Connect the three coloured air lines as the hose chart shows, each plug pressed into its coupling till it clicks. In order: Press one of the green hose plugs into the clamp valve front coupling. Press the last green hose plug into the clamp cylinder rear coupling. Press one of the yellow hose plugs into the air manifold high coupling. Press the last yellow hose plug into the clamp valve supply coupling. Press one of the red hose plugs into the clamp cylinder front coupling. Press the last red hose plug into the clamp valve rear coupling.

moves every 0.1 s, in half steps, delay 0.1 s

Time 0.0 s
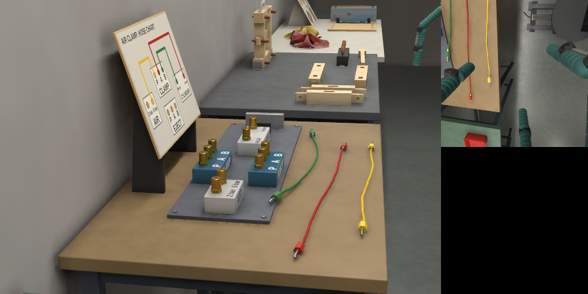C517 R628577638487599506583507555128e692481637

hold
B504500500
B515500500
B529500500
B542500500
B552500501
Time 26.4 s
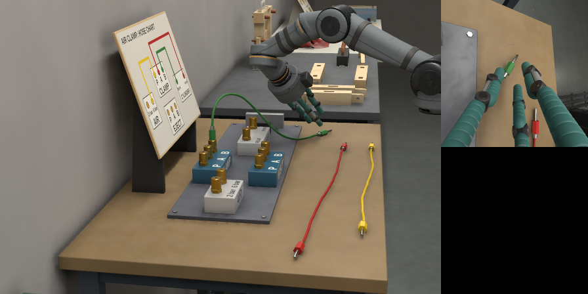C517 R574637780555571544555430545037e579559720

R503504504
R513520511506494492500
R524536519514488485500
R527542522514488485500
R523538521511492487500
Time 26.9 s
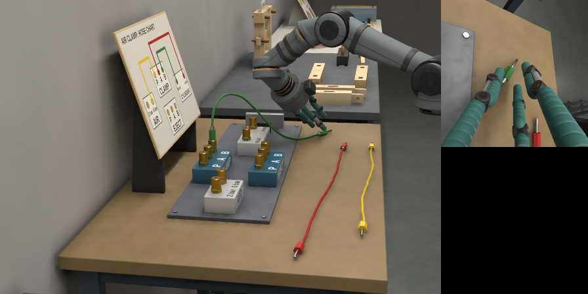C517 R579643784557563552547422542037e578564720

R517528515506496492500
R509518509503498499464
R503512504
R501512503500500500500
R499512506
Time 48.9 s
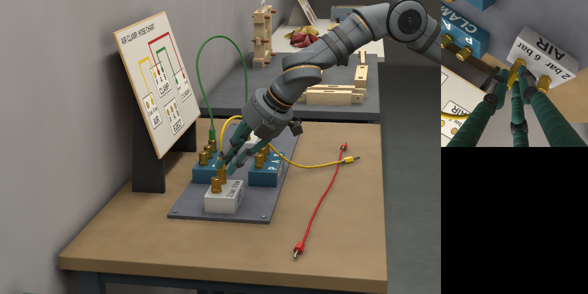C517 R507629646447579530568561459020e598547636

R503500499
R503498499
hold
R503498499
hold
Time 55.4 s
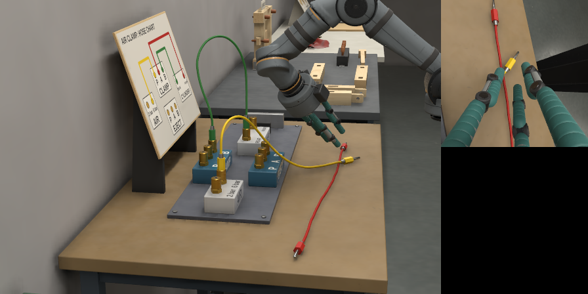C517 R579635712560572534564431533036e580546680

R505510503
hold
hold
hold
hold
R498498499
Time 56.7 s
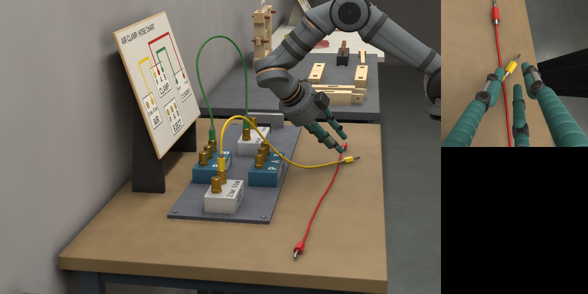C517 R581637713561571534562430534036e579548680

R545542513508498484500
R534540513505498489500
R521524504503500495500
R510508494
hold
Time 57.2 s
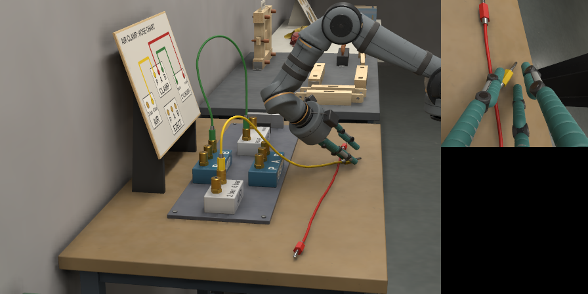C517 R590646716569562538554421531036e576554680

R501500498
R497504505
R496508509500500500464
R495510506
R499508502
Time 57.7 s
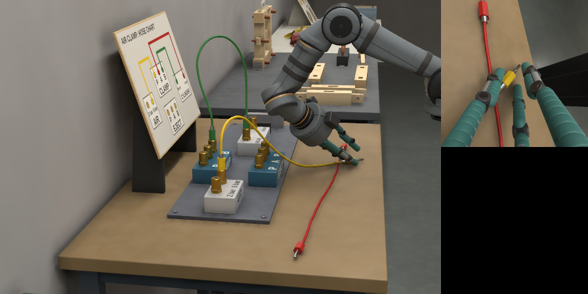C517 R590647716568562538554422531031e575555681

R499506502
hold
hold
hold
hold
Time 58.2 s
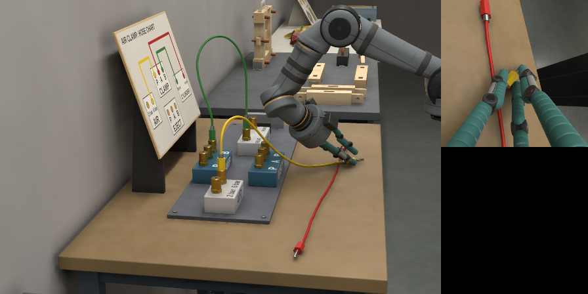C517 R590648716569562538554421531022e575556681

hold
hold
hold
hold
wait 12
R496474498
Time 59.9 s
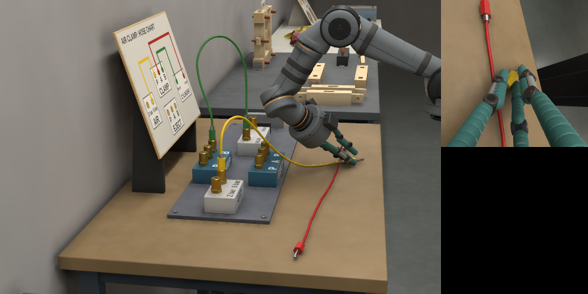C517 R590648716569562538554421531020e575556681

R492444494500500504500e527460487
R484422487504504513500e542442479
R472416479510506525500
R452418471511510537500
R437424464512514544500
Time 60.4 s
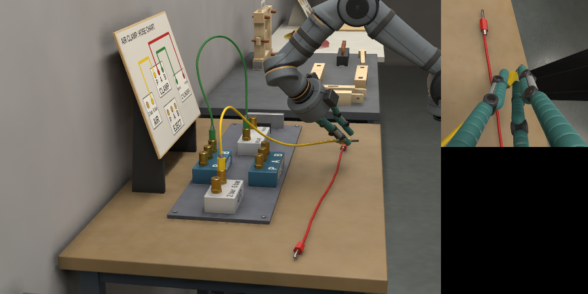C517 R583629712557572539569432525020e587540675

R425434458513514547500
R418444454512514548500
R410454453509516549500
R406464455506516550500
R402474455505516549500
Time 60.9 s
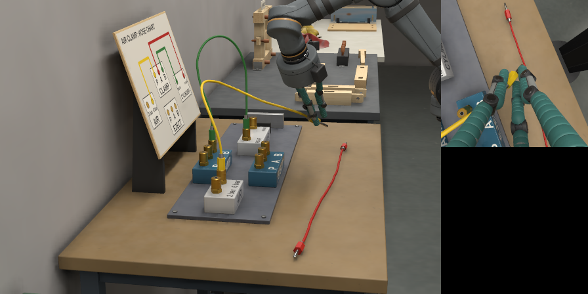C517 R560614700526588540595469507020e597531666

R400478454502516550500
R396486453501516552500
R395490454498516553500e504508469
R392496457496516552500
R390500461496516552500
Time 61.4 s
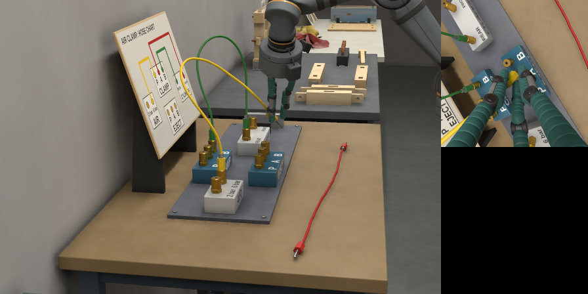C517 R532610687490591539598515490020e598533659

R388508464494516553500
R389512467492516552500
R396516475491514549500
R405520484492510543500
R420526494493506532500
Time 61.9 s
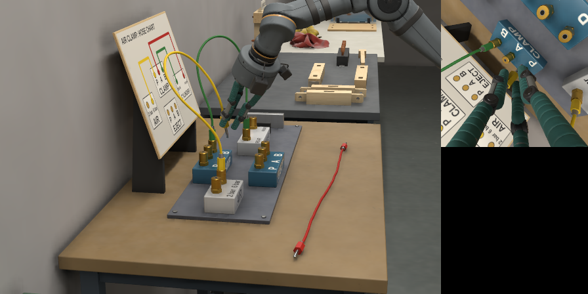C517 R504613679458582538581553474020e593540654

R438526503494504521500
R463516506496502512500
hold
hold
hold
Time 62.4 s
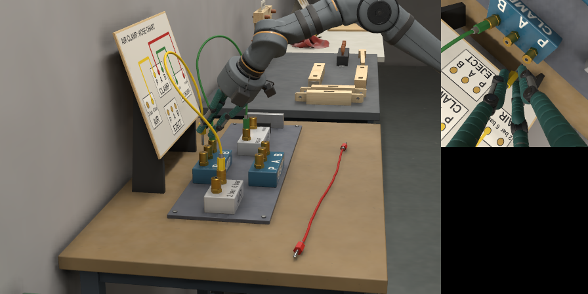C517 R496617680450579536574560471020e589544655

R500504500
hold
hold
R502510501499498502500
R502520501498496504500
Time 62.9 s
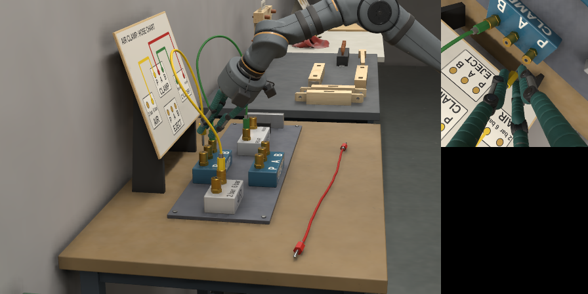C517 R496618680450579536574560471020e590544655

R502522501
R501518498
R500516500
R500516500
R501514498
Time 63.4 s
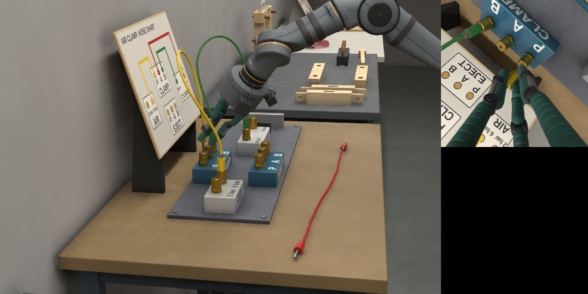C517 R496623680448578535574561472020e589545655

hold
hold
R500500500
R500506500
R500524500
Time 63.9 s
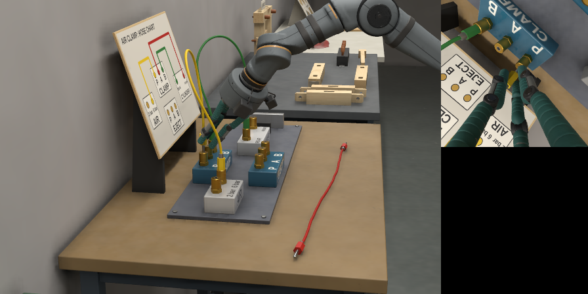C517 R496624680448578535574561472020e589546655

R500542500
R500552500e494530495
R503554499
hold
R501526498
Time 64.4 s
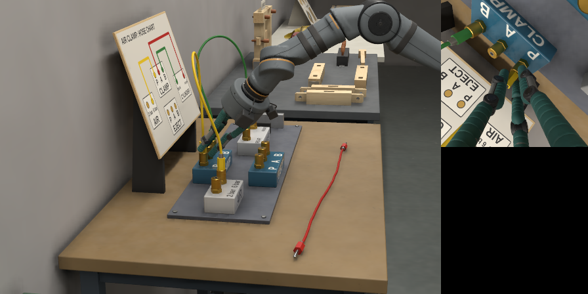C517 R496629680446576535572564472020e589550653

R501508498
R501496498
R503494499
hold
R501496498500500500500
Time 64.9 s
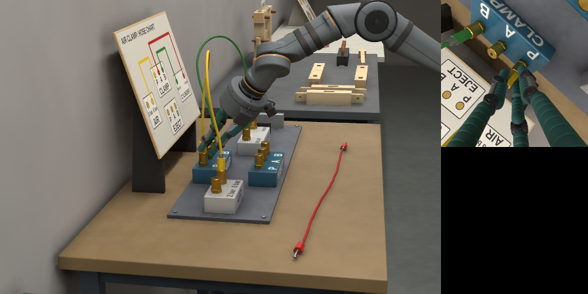C517 R496629680448578534574561471020e589549654

hold
hold
hold
hold
hold
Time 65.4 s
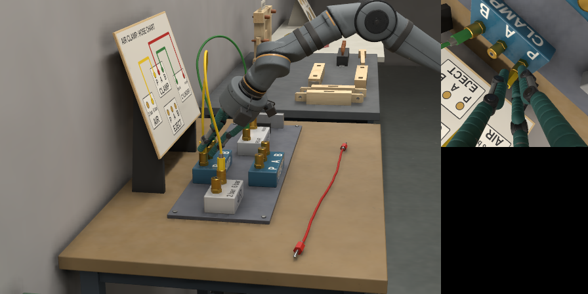C517 R496629680449579534574561471020e588549654

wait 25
R501498498
R500500500502500501516
hold
hold
hold
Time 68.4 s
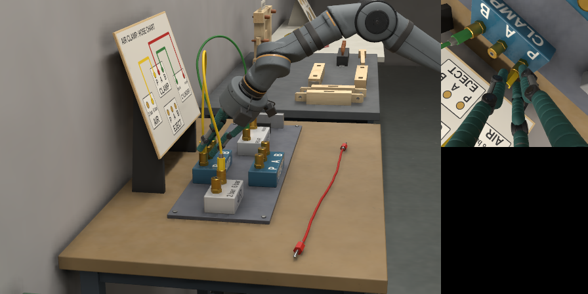C517 R495628680448578535574561472030e588549654

hold
hold
R504498500
R519480494
R538458490501498498500
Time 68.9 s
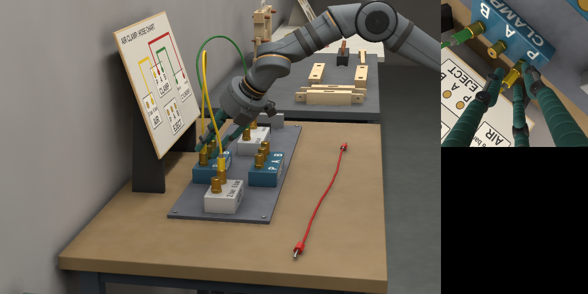C517 R496628680448578535574561472036e590547653

R566446497505494494500
R587448510512490486500
R600456528521480472500
R605468541529470459500
R607480554532466453500
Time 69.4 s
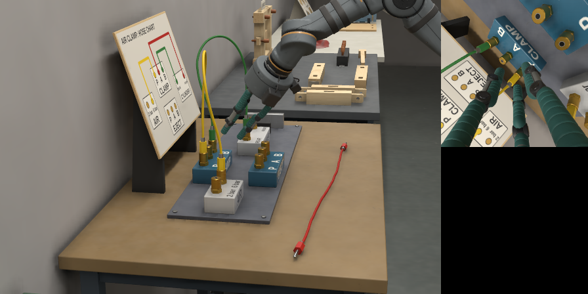C517 R517615683455581538584553488036e606531654

R606488560530466453500
R604494565529466452500
R600502568528466449500
R598508569526464448500
R595512570524464447500e515494514
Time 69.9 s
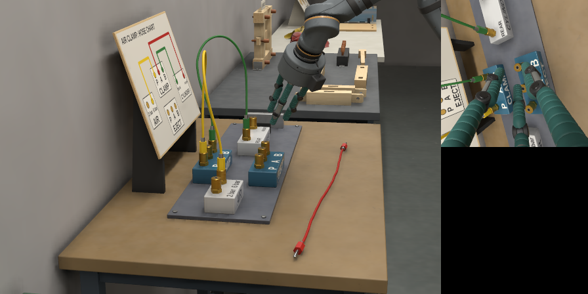C517 R545613699475584549595511529036e616524658

R593516573522466446500e508498515
R591520572518466446500
R588526575516466445500
R585532576514466445500
R580538573512466444500
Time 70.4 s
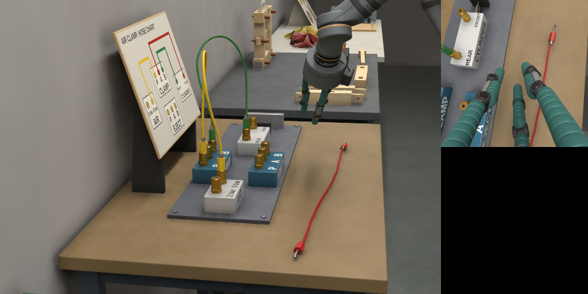C517 R569618719497581559573461557036e617523665

R575544573510468445500
R564552568506470447500
R555556561504474451500
R539558546504480464500
R526554533503486477500
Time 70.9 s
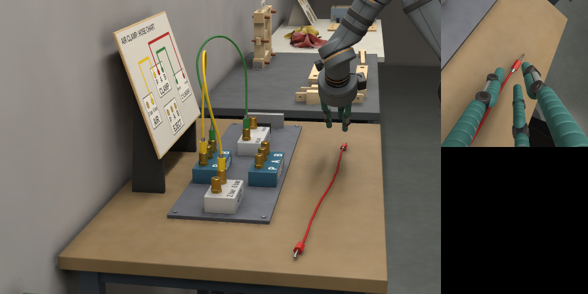C517 R587631737517573566528432568036e604530676

R512534517501494489500
R504512506500498496500
hold
hold
R504520518510502498500e479528507
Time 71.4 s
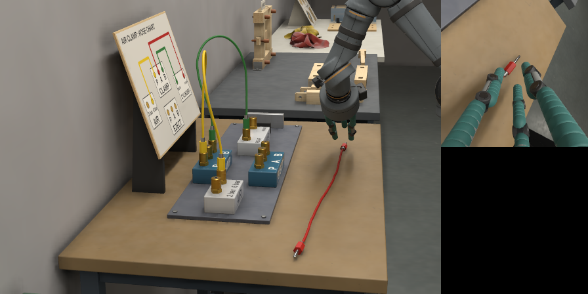C517 R589637740520571567519430569036e601533679

R509538536521504495500e457560514
R510544538521504495500
R509538531518504496500
R507528521
R504520511503500499464
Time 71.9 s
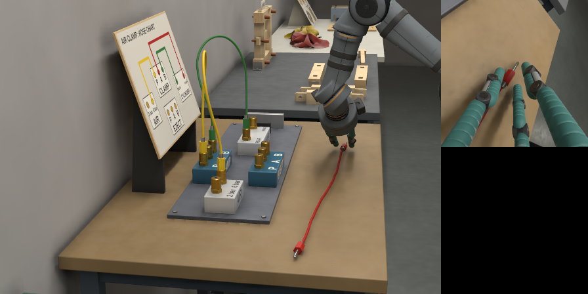C517 R592646748525560576518420557036e591547684

R502514505
R501514503
R497514505
hold
hold
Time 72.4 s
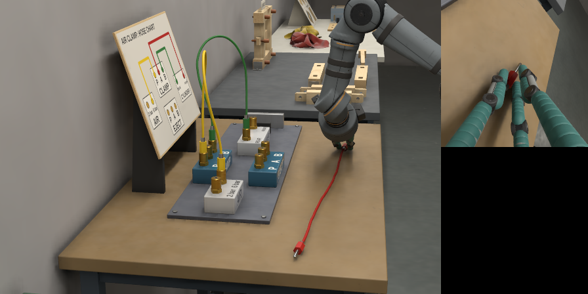C517 R592648749525559577518419556022e590548684

hold
hold
hold
hold
hold
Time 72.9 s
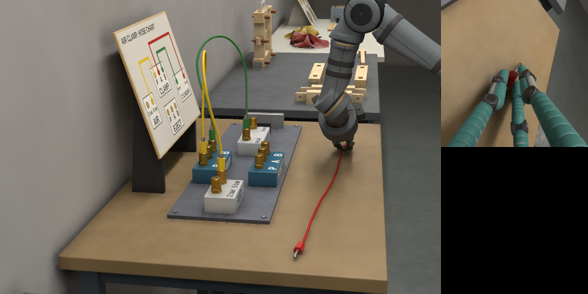C517 R592648749525559577518419556020e590548684

hold
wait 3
R498476504498500504500
R496446503496502507500
R495428502490506520500
R490426506487510531500
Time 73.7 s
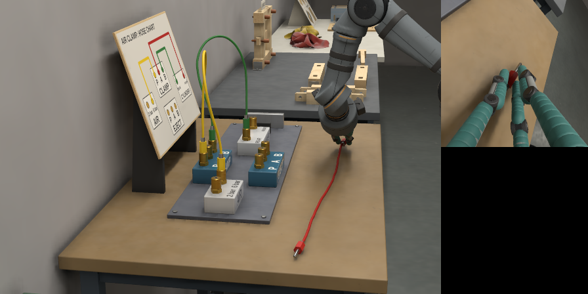C517 R591641749523562575522422558020e598538683

R485428513480514539500
R475430519476516544500
R465434521474518543500
R455440522474518543500
R446450527471520544500
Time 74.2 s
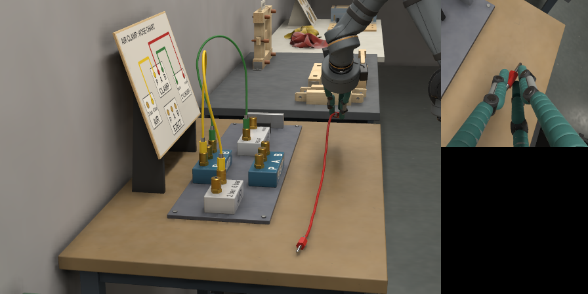C517 R585622752505581558556449565020e617522684

R441458529472520542500
R443468525473516536500
R447478521475514532500
R448482519476514530500e513494560
R443488521473516531500e517494582
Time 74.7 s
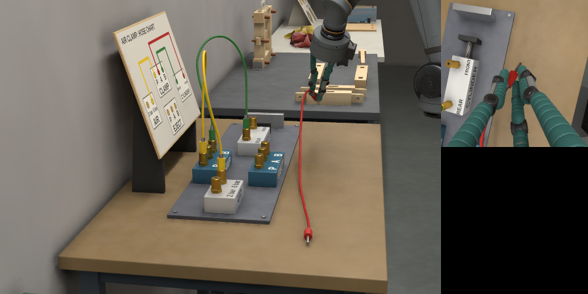C517 R570612759484591538578488561020e621520696

R437494524468518533500e517498596
R428496522464520536500e513504603
R424500518462520537500e508510605
R423506515458520535500e504518605
R421510514458520535500e501526606
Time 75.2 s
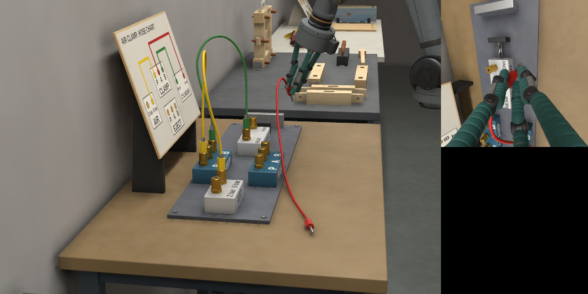C517 R552611764463592516586527543020e621522722

R426516510460518531500e501532597
R433520505462516528500e497538586
R440522499469514522500e493540568
R445524497476510517500e487538549
R464516496486506511500e490526529
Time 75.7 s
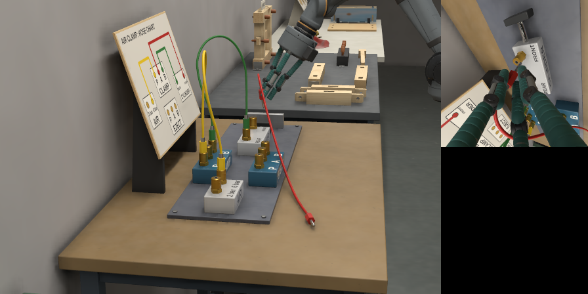C517 R533615766445583494582555516020e619532741

Re497510510
hold
hold
hold
hold
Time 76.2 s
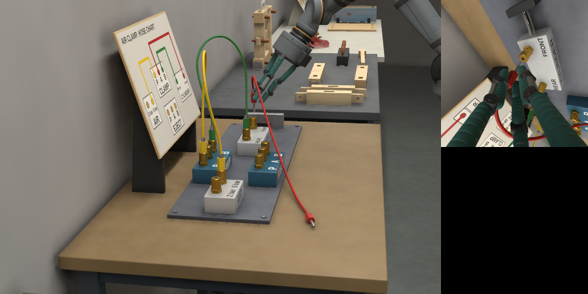C517 R530617766442581492580559512020e618533742

R498510499
R496518498501500503500
R496520500
R500518500
R500518500
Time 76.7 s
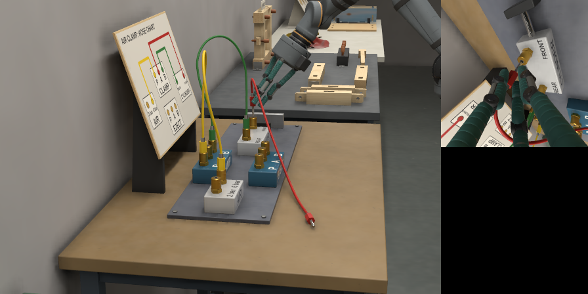C517 R530620766441580492579559513020e618535744

R501516498
R502512501
hold
hold
R500520500
